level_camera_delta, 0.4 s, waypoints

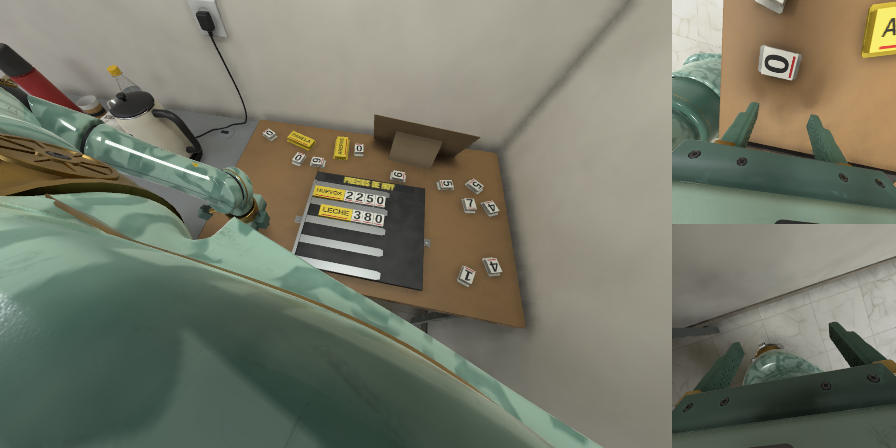R 271 853 -221, 32 92 -23, -31 -13 -94, 110. L -208 566 257, 1 100 0, 16 0 99, 63. Base. Head 32 63. Camera 1416, 0 89 45, 100 0 0

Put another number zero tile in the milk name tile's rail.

R500500500 L443511491499499501500 B500500500
